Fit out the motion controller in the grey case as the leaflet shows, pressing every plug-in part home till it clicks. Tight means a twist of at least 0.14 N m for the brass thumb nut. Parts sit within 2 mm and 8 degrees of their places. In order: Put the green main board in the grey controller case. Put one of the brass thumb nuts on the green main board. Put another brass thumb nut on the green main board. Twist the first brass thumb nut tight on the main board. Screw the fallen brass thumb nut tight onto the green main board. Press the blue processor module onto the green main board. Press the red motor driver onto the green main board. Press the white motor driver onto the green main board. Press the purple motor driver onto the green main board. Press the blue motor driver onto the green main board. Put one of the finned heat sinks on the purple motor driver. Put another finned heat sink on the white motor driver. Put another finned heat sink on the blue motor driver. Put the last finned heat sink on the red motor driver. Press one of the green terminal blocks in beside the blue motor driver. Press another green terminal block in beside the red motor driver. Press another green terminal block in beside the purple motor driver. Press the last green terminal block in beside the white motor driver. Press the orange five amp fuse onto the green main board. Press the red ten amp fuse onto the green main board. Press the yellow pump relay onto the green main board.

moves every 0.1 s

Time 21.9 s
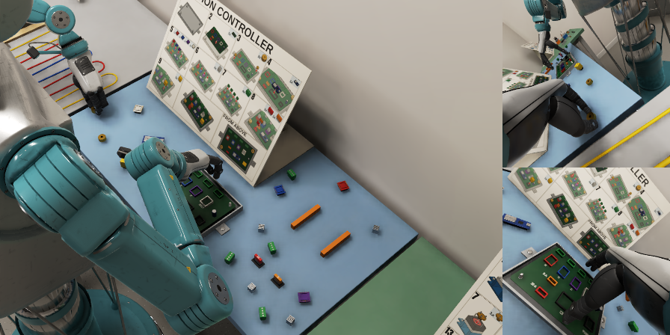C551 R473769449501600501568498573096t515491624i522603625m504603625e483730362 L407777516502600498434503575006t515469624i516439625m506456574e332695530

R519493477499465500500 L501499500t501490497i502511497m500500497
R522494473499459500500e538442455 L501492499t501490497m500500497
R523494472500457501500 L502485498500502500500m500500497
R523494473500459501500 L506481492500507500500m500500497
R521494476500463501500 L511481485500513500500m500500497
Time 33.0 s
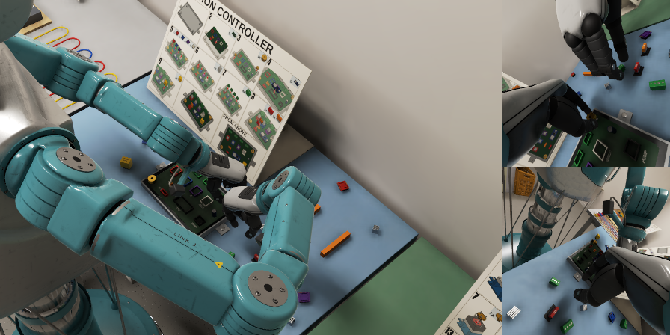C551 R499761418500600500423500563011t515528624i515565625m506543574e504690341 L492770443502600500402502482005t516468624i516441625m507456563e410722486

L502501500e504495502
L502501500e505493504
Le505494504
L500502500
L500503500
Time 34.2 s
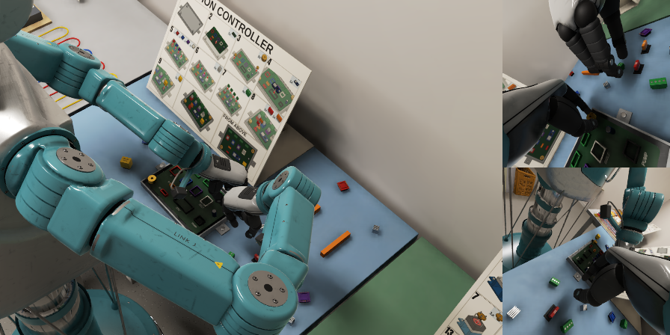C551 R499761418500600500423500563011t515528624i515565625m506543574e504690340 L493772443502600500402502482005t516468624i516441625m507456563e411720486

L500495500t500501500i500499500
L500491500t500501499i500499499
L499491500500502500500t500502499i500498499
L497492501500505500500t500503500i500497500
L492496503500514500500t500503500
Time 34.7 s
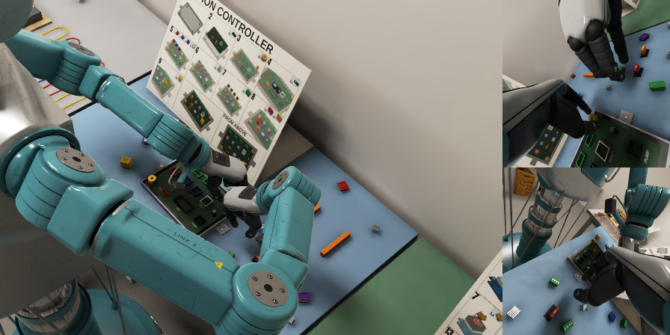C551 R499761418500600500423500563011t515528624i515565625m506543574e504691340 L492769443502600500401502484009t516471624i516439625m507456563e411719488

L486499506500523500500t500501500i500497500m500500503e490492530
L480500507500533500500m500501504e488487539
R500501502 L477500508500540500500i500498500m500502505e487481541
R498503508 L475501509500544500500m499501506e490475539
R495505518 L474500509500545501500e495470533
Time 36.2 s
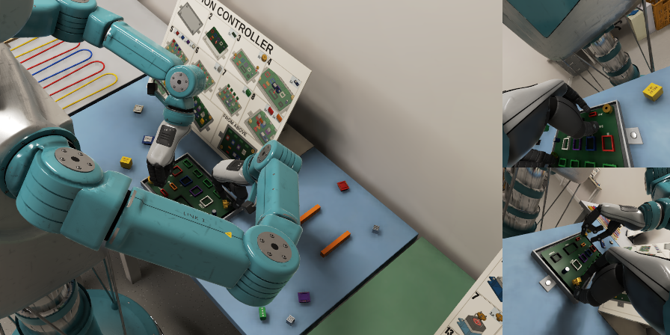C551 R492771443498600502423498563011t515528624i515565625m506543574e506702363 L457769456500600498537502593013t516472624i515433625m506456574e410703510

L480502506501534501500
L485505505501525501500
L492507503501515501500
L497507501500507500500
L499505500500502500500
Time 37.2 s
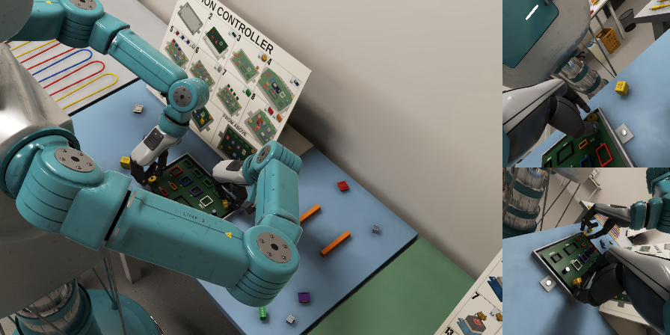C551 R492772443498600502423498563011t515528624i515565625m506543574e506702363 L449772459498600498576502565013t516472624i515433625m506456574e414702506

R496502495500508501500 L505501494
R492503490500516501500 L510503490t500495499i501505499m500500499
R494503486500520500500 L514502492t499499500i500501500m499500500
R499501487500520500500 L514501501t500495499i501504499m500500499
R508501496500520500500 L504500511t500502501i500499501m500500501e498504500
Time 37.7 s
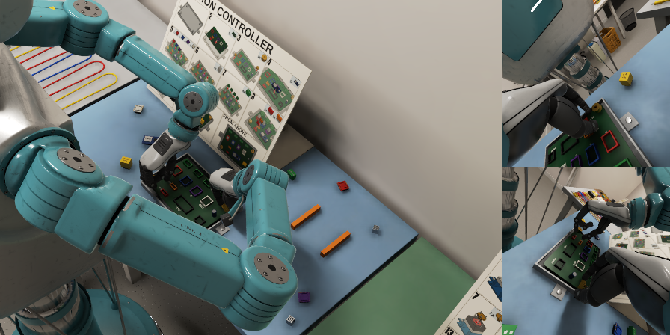C551 R490772438498600502444497583012t515528624i515565625m506543574e505701353 L454773457498600498576502565008t515469624i516437624m506456574e417703501

R516501505500520500500 L492500518t500498500i500502500m501500500
R521500510500519500500 L484500520t499503501i499498501m500500501
R520500511500519500500 L479501520501500501500t500502500
R511500517500520500500 L478501508501500501500i501507499
R499500521500520500500 L480500490
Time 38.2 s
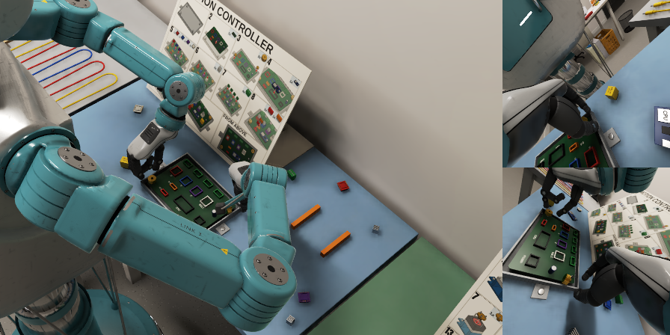C551 R498773445499600502477498597011t515528624i515565625m506543574e504701353 L445773463498600498575503566011t515472624i515434626m506457574e410704509

R487500514500520500500 L492500480
R479500504500519500500 L507500478i500500499
R476499499500512499500 L516500479i500499500
R476499496500505499500 L519499481t495499500i500499500
R484501486 L522500492t493495500
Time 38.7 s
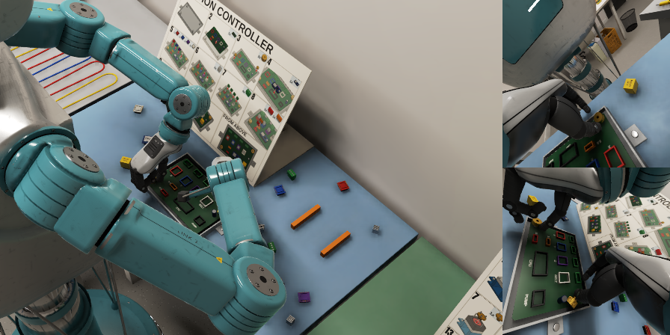C551 R488772446500600502498498600011t515528624i515565625m506543574e501707352 L450773453498600499576503565014t516474625i515434625m506456575e414706503

R496501476 L520501509t495494499e508501487
R511501481 L508500520t499498500e498502501
R521502492 L493500521
R526500500 L484500521
R525500504 L480501520i501503500
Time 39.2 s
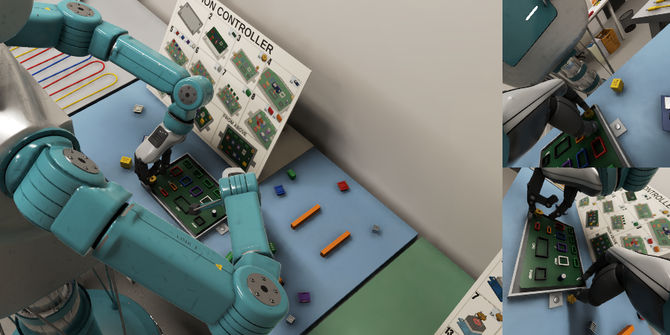C551 R494773440500600502498498600011t515528624i515565625m506543574e501703347 L451773461498600498576503565014t515471625i514428626m506456575e412706504

R516500514 L479501507i501508499
R503500523e505505521 L480500489
R489499518 L492500480i500501500
R480499508 L507500478
R475500501 L516500479
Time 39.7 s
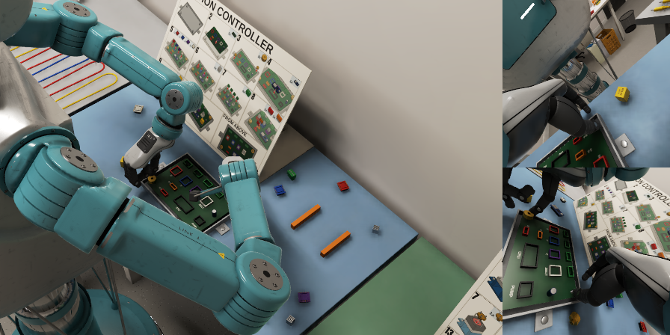C551 R493772447500600502498498600011t514528624i515565625m506543574e503705353 L446773457498600500575502566013t522474625i515435626m506456575e409708506

R475501496 L520500480
R483502485 L522500492t494496499
R497500476 L520500509t495494498
R509501481500500501500i501495499 L507500520t499499499
R518502490i502488498 L493500521t499500500e492496516
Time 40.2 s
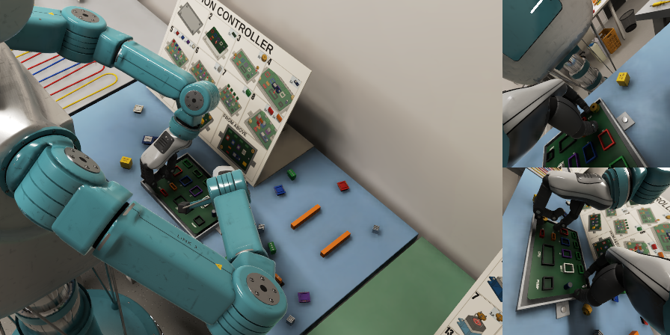C551 R490773440500600502499498600013t515528624i515569626m506543574e501704347 L453773459498600498575503566011t515471624i515434626m506456575e415707500

R524501497i502489498 L484500520e486497523
R526499503i500498500 L480501520
R516500514 L479500507i501507498
R504500523 L480499489
R490500518 L492500480i500501500
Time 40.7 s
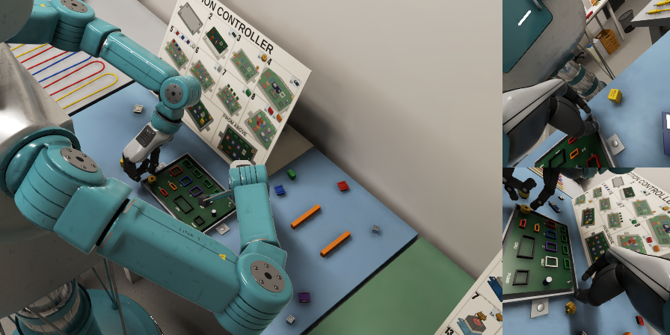C551 R498773446500600502498498600011t515528624i515565625m506543574e503703351 L444773461498600499576502565011t515472624i515436625m506456575e408707509

R479500508 L507500479i500499501
R474500501 L516500479
R475500496 L520500480
R483501486t503502500 L522500492t494496499
R497501477 L520501509t495494499
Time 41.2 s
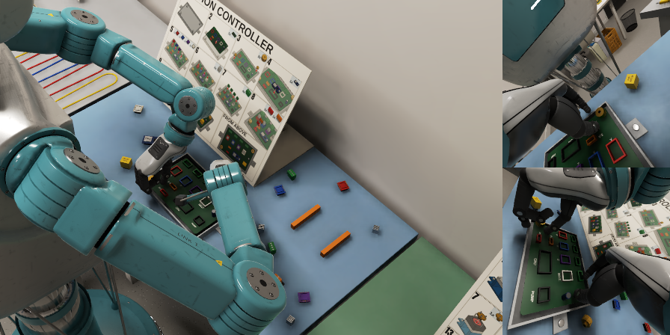C551 R488773444500600503499497600015t515528624i514572627m506543574e501707351 L452773454497600499576503565012t516473625i515434626m506456575e414708500

R509501480 L507500520t499498500
R518502488i502489498 L493500521t499500500
R524501496i502489498 L484500520e485497522
R525500504i500498499 L480501520
R517501515i500499500 L479500507i501507498
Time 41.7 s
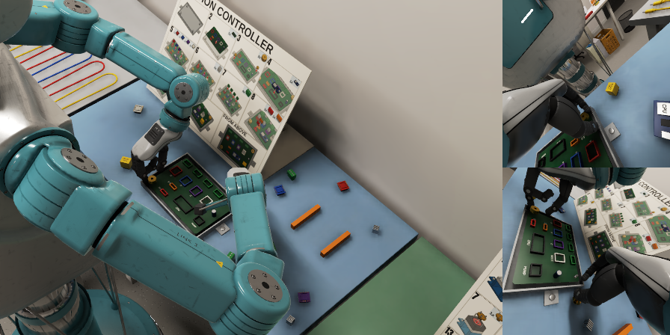C551 R498773441500600502499498600011t515528624i515564625m506543574e502702347 L447773464498600499575502566012t515472624i515433626m506456575e410707506

R504500524 L480500489
R490499518 L492500480i500501500
R480499508i500501500 L507500479
R475500500e497506500 L516500479
R475500496 L520500480
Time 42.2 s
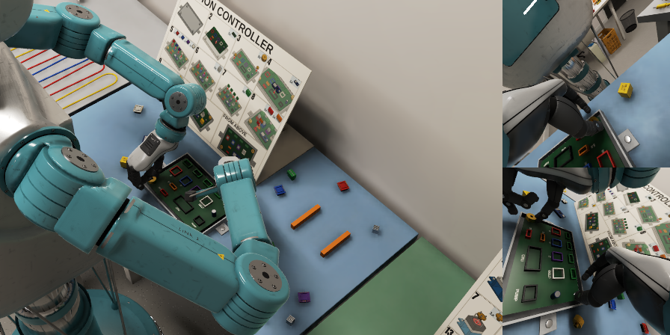C551 R490773447500600502498498600013t513526624i516565625m506543574e502706353 L448773455498600499575502566017t520478625i515435626m506456575e411708504

R482502485 L521500492t494495499
R495501477 L519500510t496494499
R509502480i500495499 L508500520t499498500
R518502489i502488499 L494500521
R524501496i502486498 L484500520e486497522
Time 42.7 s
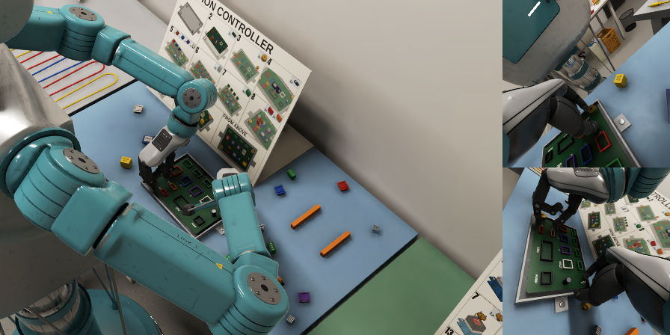C551 R491773440500600502499498600012t515528624i515567626m506543574e501703347 L453773459498600498576503565012t515471625i514432626m506456575e414707501

R525500503i501497500 L480501520
R517501514 L479500508i501507499
R505500524i500501500 L480500489
R490499518i499501500 L492500479i500501500
R480499508 L506500478
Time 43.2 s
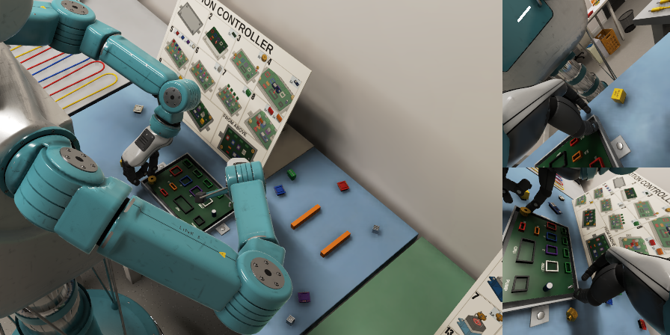C551 R495773447500600502498498600011t515528624i515565625m506543574e503704353 L444773459498600499576502565011t517472625i515435626m506456575e408708508

R475500500 L516500479i500499500
R475500496 L520500481
R481501485 L522500492t493496499
R495501477 L520500509t495494499
R509502481i501496499 L508500520t499499500
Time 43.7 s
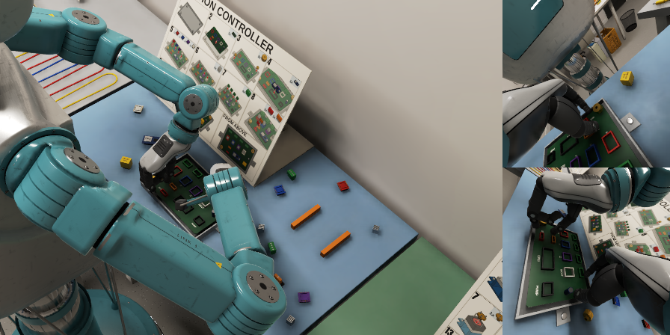C551 R488773443500600503499497600017t515528624i513575627m506543574e501705349 L453773456497600499576503565011t516472625i515435626m506456575e415707499

R519502489i502488498 L493500521t499500500
R524502496i502487498 L484500520e485498523
R525500503i500497500 L480501520i501503499
R516501514 L479500507i501508499
R504500523i500501500e505504521 L480499489t501500500i500504499
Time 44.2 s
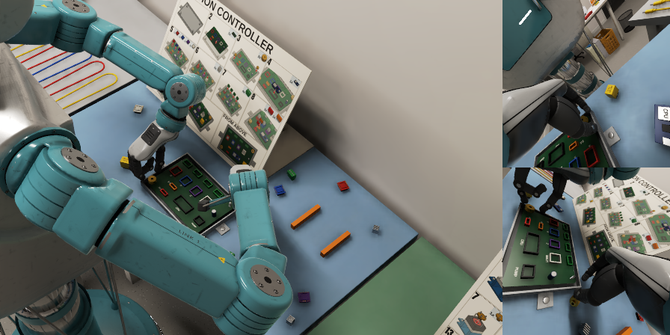C551 R498773444499600502499498600011t515528624i515564625m506543574e503702349 L445773463498600499576502565012t513472625i515435625m506456575e409707508

R490500518i500501500 L491500480i500501500
R480499509 L506500479
R475500501 L516500479i500499500
R475500496 L520500480
R480501485 L521500492t494496499
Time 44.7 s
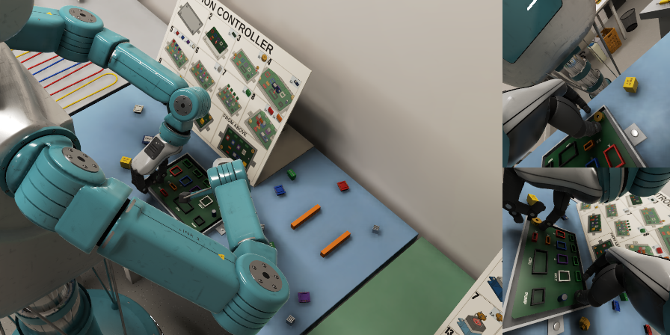C551 R489773447500600502498498600013t513526624i515565625m506543574e502706353 L449773454498600499575503566015t518476625i515435625m506456575e413708501

R495501477 L519501510t495495498
R509502480 L508501520t498498499
R518503488i502489498 L494500520t499500500
R524502496i502488498 L484499520
R525500501i500497499 L481500521e484497523
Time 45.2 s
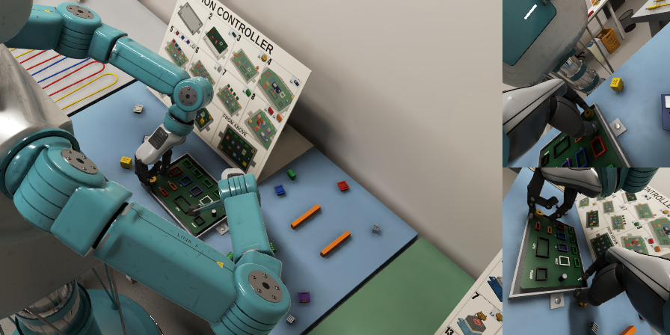C551 R495773440500600502499498600011t516528624i516565625m506543574e502702347 L449773462498600498576503566014t515472624i514429626m506456575e412708503

R518501502i500497500 L488501516i501507499
Ri500501500
Li500501500
Rt499500500
R500500500
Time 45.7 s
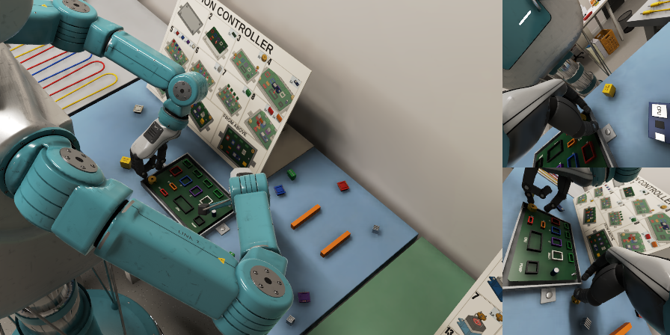C551 R498773440500600502499498600011t515529624i516565625m506543574e503701348 L448773465498600499576503565011t515472624i515435625m506456575e409707507

R500500504 L496500497
R500500516 L488500489
R496500523 L486500482
R485499516 L497500480
R477500505 L510500479
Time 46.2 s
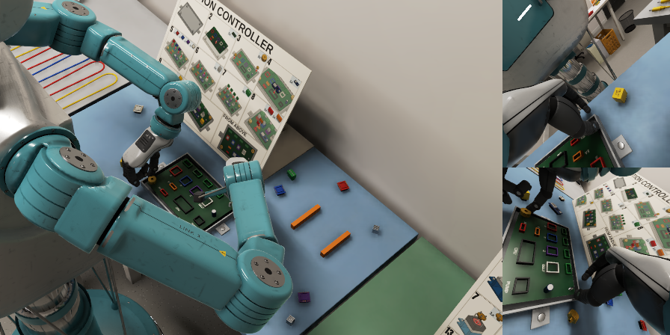C551 R494773447500600502499498600012t514528624i516565625m506543574e503704353 L445773458498600499576502566012t518472624i515435625m506456575e408708507

R474501499 L517500479
R477500494 L521500483
R484501482t507504500 L522500497t493494499
R500501476t503502500 L517500514t497496499
R511503482t501500500 L503500521t499499500
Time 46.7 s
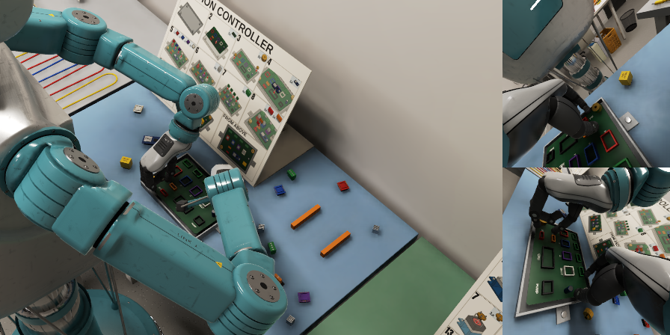C551 R489773441500600503499497600016t516529624i514576626m506543574e501705348 L454774457497600498576503565011t515472624i515435625m506456575e415707499

R520503491i502488499 L490500521
R526500499 L483500520e485498523
R524501506i500498500 L479501517
R513501518 L479500502i501508499
R499500523 L481500487
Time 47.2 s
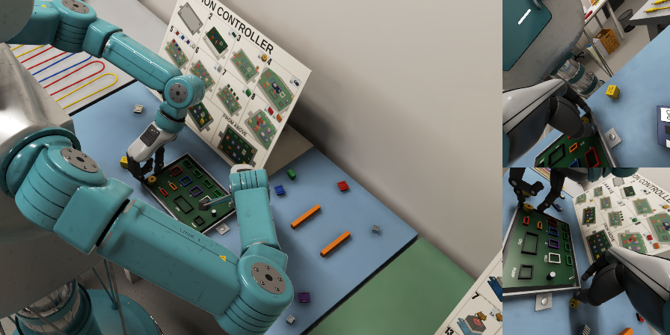C551 R498774444499600502498498600011t516528624i516564625m506543574e503702350 L445773462498600498576502565013t510474625i515435625m506456575e408707508

R486499516e501507514 L494501480t505498500i500501500
R478499506 L508501479t506497500i500499500
R472499501t504505500 L517500479
R473499495t508509499 L520500483
R480500484t512513499i500499500 L521500496t493493498
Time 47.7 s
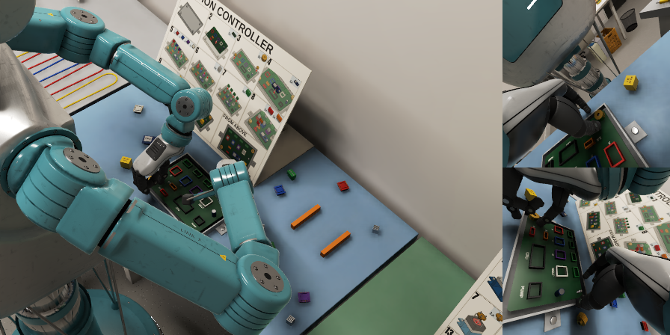C551 R491774445502600502499498600025t505519625i513574627m506543574e502705352 L451774453497600499576503566012t518472625i515435625m506456575e413708501

R488500478t513516499i501493499 L516500513t496495498
R500501483t513512499 L502500521t497498499
R514501492t507509498i503483497m500500499 L490501523t499501501i501507499
R524500501t503502500i500497500m500501500 L483501521t499502501e484498522
R525500507i500499500m500500501 L480501517t500502501
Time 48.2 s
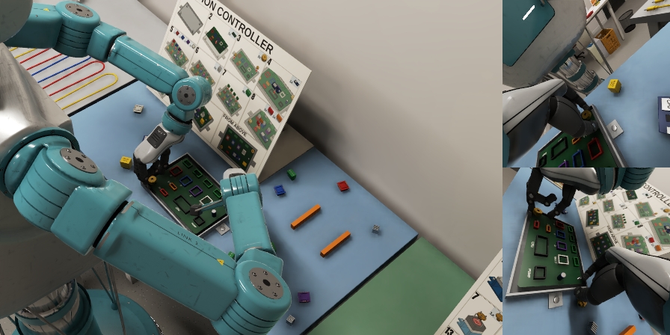C551 R496774440500600502498498600009t516530624i515565625m506544574e502701348 L449774463498600499575503566012t515471624i515432626m506456575e411707504

R514500517t499498501m500500501 L479500501t500501500i501508498
R500500521 L481500487i501503499
R485499516t499499500 L493500482
R477499506 L508500480t505499500i500498501
R471500501 L517500478t502498500
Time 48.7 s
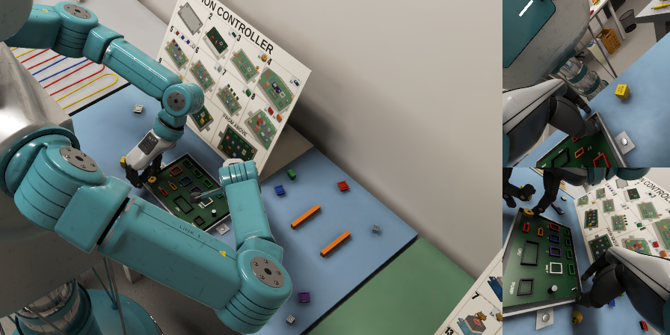C551 R493774447501600501498499600019t506521625i516565626m506544575e503704353 L447774457498600499575502566015t522476625i516435625m506456575e410709505

R473499495t509508499 L519500483
R480500484t512512499 L521500497t495494499
R489500478t513515499 L516500513t496495499
R500500483t514514498i503484498 L502500520t496498499
R512501491t513512498i503477497 L490501523t498500500
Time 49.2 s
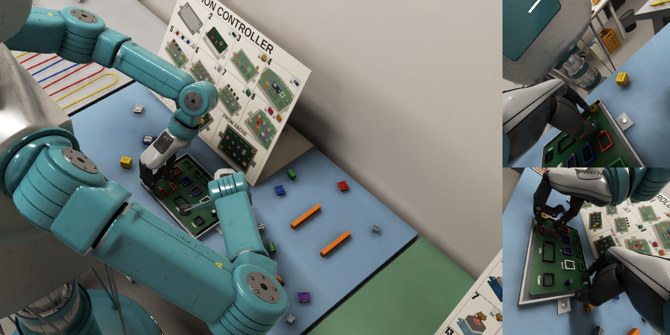C551 R491774440500600502499498600011t516529624i516566626m506544575e501703347 L453774459498600498576503566011t515470624i515432626m506456575e415707500

R524500501t510509498i500495499 L483501522t500502500i500505499e485498524
R525500507i500499500 L480501517i501506499
R514500517t500501500i500499500 L479500501i501508498
R500500521t494494501i499502500e504505520 L481500487i501503499
R485499516t494493502i499502500 L492500482
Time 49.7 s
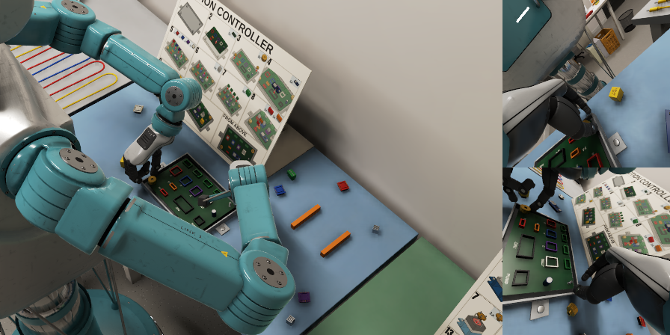C551 R497774446499600502498498600007t519532624i515564625m506544575e504702353 L444774460498600499576502565011t513473624i516437625m506456575e408708508

R477500506t495495501 L507500480t504498500i500498500
R475500499 L516500478t502498500
R475501492 L520500482t496497500i500498501
R481502481t507499501 L522500496t495494500
R497502477t508502500 L516500513t496495499
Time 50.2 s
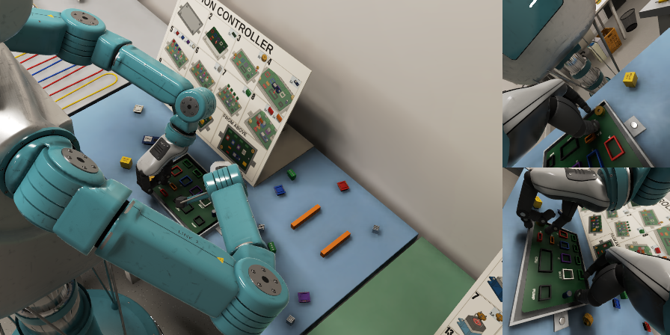C551 R488773443500600503499497600016t514528624i514574626m506544575e502705351 L453774455497600498576503565012t518471625i515432626m506456575e415708499

R511503482t502501500 L503500521t497498500
R521504490i502487498 L491501523t498500500i500506499
R526501499 L483501520
R524501506i501497500 L480501517t500501500e484499522
R513500518i500499500 L479500501i501508498
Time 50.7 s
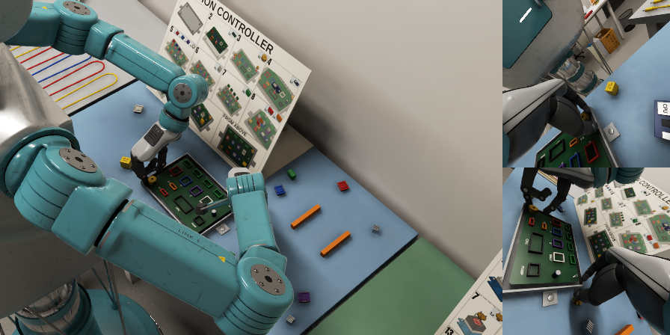C551 R498774442499600502499498600010t515529624i516563625m506544575e503701348 L448774463499600498575502566011t514471625i515434626m506456575e410708506

R500500522 L481500487
R486499516i500502500 L491500483
R477499506i500501500 L507500480t504500500i500498501
R472499501 L517500478t502499499
R473499495t509508499 L520500483
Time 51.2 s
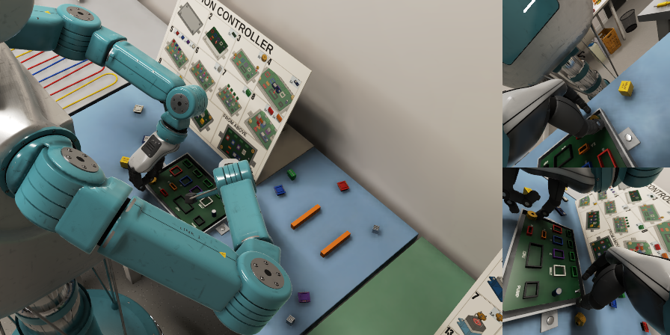C551 R492774446502600501499499600024t504518624i514569626m506544575e503705353 L449774455498600499575502566016t524477625i515435626m506456575e411709503

R480500484t512513499 L522500496t490496499
R489501478t513516499i501493499 L516500512t494496499
R500500483t514515498i502484498 L502500520
R513500491t514513498i503481498 L490500523t499500500
R524500501t511509498i501496499 L484501524i501510498e484497524
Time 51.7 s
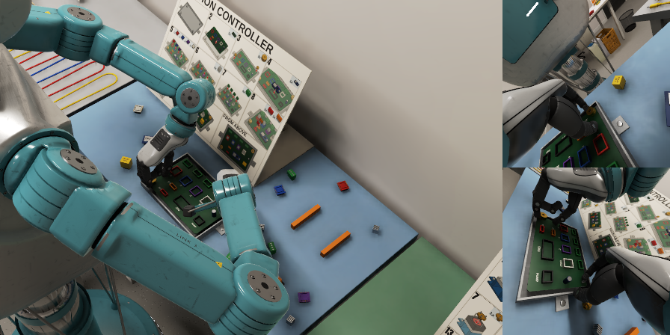C551 R492774440499600503498497600011t518529624i516566626m506544575e502702347 L451774460498600498576503565014t515471624i514428626m506456575e413708502

R524501506500494500500i500499500 L483501517i501508498
R510502510500480500500t500502500 L489500502i501509498
R495500513500468500500t494495501i499501500 L493500490t502501500i501503499
R488500507500462500500t493493502i499503501 L500500488t501497500i500503500m500500499
R488500501500460500500t494495501i499503501 L506501489t501493499i501506499m500500497
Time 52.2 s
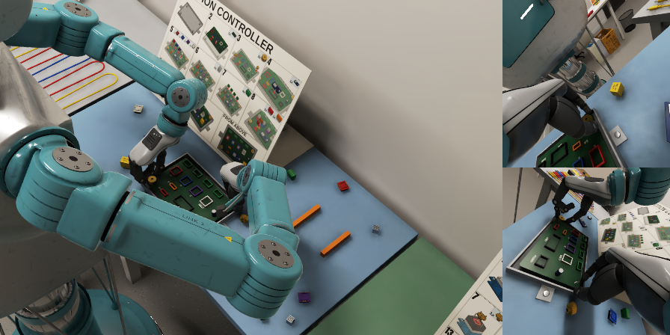C551 R494774444499600502454498589009t516530624i515565625m506544575e507698356 L448774460498600499575503566008t515471624i515438625m506456574e410708505

R493500498500460500500 L505500493t501490498i501509498
R497500499500465500500t498498500 Lt500502501i500495501m500500501
R499500501500479500500t498498500 Lt499504501i499493501
L501500499t499504501i499493501
R500500500500499500500 Li499494501
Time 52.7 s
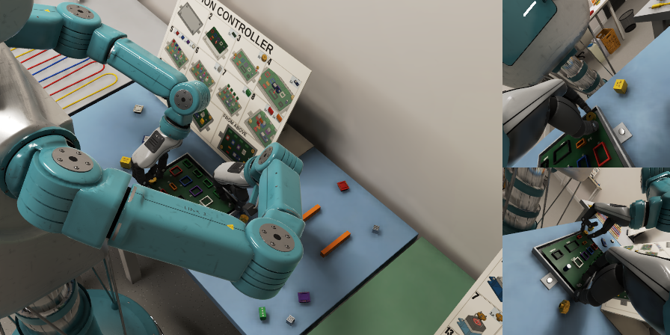C551 R493774443498600501423498563013t514526625i515566626m506544575e507700365 L449774458498600499576503565011t515472625i515435625m506456574e412708504

Li499495501
Rt500501500 Lt500500499i500499500
Lt500499500i500502500
Rt501502499 L500499500500496500500
L500495500500482500500i500502500
Rt501503499 L500491500500468500500
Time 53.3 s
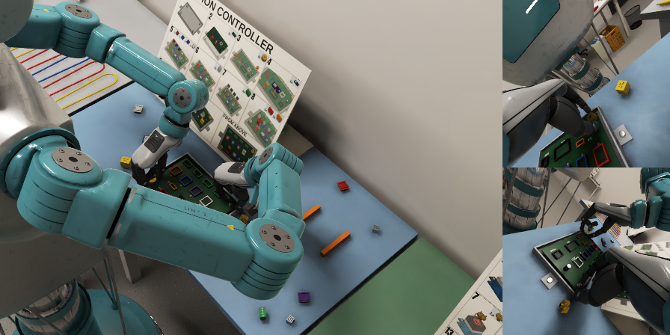C551 R493774443498600501423498563013t514527624i515566626m506544575e507700365 L449773458498600499568502573011t515472625i515434626m506456574e409708506

Rt501503500 L500490501500462500500
L500491501500461500500e469502526
Rt501503500 L499495500500462499500
L500498500500462499500
Rt501502500 L499500500499462500500
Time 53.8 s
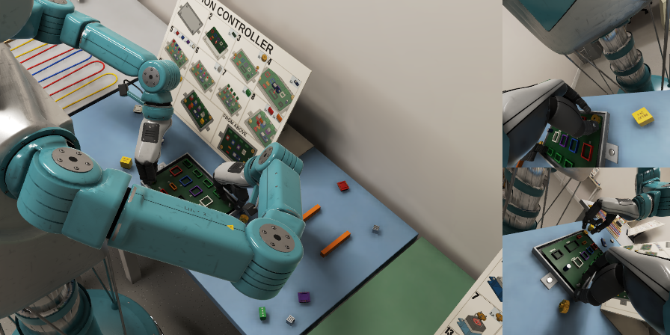C551 R493773444498600501423498563011t515528624i515566626m506544575e508700365 L449770459500600499513501599011t515471625i515434626m506456574e393710518

L500500500499461500500
L500500500499461500500
L500500500499466499500
Rt501501500 L499500500499481499500
Rt502501500 L499500500500493500500
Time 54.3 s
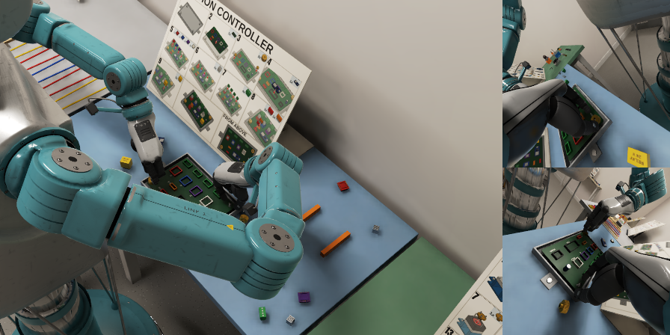C551 R493773444498600501423498563011t515529625i515566626m506544575e508700365 L449769459502600498450503586011t515471625i515434626m506456574e380714522

hold
Rt502501499
hold
hold
R500497500500488500500
R500493500500476500500
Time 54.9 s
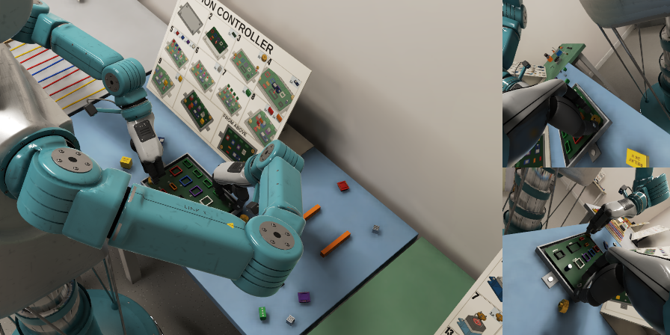C551 R493773443498600501416498554010t517529624i515566626m506544575e508700366 L449769458501600498448502586011t515471625i515434626m506456574e380714522

R501490501500471500500t499499501e503496525
R501490500500473500500e503494524
R500493500500483500500
hold
hold
